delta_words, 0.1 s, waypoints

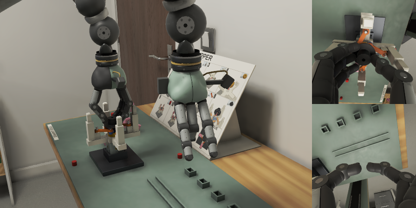R 53 297 654, 0 100 0, 18 0 -98, 8, tips 0 -13 129, 23 103 129, 0 12 131, -23 101 130. L -134 331 884, 0 100 0, -91 0 -41, 26, tips 0 21 145, 23 -17 146, 0 -23 147, -23 -16 146. Base. Camera 479, -1 32 95, 100 4 0

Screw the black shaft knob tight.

R away 1 ccw 1 open 1t500500500i500500500m500500500r500502499 L up 1 ccw 47 open 10t500506499i500493501m500497499r500492501 B500499500
